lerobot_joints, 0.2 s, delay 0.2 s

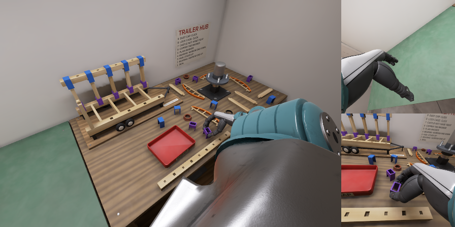R joints -44 20 56 111 84 -53 1, 218 -520 40, 35 45 -82, 79 -62 0, 26, tips 15 25 124, 21 66 125, 4 67 125. L joints 51 75 -32 117 65 -77 35, 471 378 242, 0 0 -100, -100 0 0, 96, tips 15 12 123, 21 -106 124, 4 -106 125. Torso joints 363. Base. Head -54 44. Camera 98 -67 564, 42 -59 -69, -81 -58 0
{"right_j1.pos": -44.4, "right_j2.pos": 19.9, "right_j3.pos": 56.3, "right_j4.pos": 110.8, "right_j5.pos": 83.7, "right_j6.pos": -52.6, "right_j7.pos": 0.6, "right_grip.pos": 27, "right_thumb_x.pos": 15.2, "right_thumb_y.pos": 25.4, "right_thumb_z.pos": 124.1, "right_index_x.pos": 21.3, "right_index_y.pos": 66.0, "right_index_z.pos": 125.5, "right_middle_x.pos": 3.7, "right_middle_y.pos": 66.8, "right_middle_z.pos": 125.2, "left_j1.pos": 50.9, "left_j2.pos": 74.6, "left_j3.pos": -32.4, "left_j4.pos": 117.0, "left_j5.pos": 65.4, "left_j6.pos": -77.5, "left_j7.pos": 35.4, "left_grip.pos": 100, "left_thumb_x.pos": 15.2, "left_thumb_y.pos": 12.0, "left_thumb_z.pos": 123.1, "left_index_x.pos": 21.2, "left_index_y.pos": -105.7, "left_index_z.pos": 124.2, "left_middle_x.pos": 4.1, "left_middle_y.pos": -106.2, "left_middle_z.pos": 125.3, "t1.pos": 362.8, "forward.pos": 0.0, "left.pos": 0.0, "turn_left.pos": 0.0, "pan.pos": -54.4, "tilt.pos": 43.5}

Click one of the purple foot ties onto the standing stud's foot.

{"right_j1.pos": -44.6, "right_j2.pos": 25.0, "right_j3.pos": 59.2, "right_j4.pos": 115.5, "right_j5.pos": 88.8, "right_j6.pos": -57.7, "right_j7.pos": 8.8, "right_grip.pos": 12, "right_thumb_x.pos": 17.2, "right_thumb_y.pos": 44.7, "right_thumb_z.pos": 118.6, "right_index_x.pos": 20.6, "right_index_y.pos": 52.2, "right_index_z.pos": 121.4, "right_middle_x.pos": 4.0, "right_middle_y.pos": 60.1, "right_middle_z.pos": 123.1, "left_j1.pos": 51.0, "left_j2.pos": 74.4, "left_j3.pos": -32.5, "left_j4.pos": 117.0, "left_j5.pos": 65.3, "left_j6.pos": -77.6, "left_j7.pos": 35.4, "left_grip.pos": 100, "left_thumb_x.pos": 15.2, "left_thumb_y.pos": 12.0, "left_thumb_z.pos": 123.1, "left_index_x.pos": 21.2, "left_index_y.pos": -105.7, "left_index_z.pos": 124.2, "left_middle_x.pos": 4.1, "left_middle_y.pos": -106.2, "left_middle_z.pos": 125.3, "t1.pos": 362.8, "forward.pos": -0.3, "left.pos": -0.1, "turn_left.pos": 0.0, "pan.pos": -54.4, "tilt.pos": 43.5}
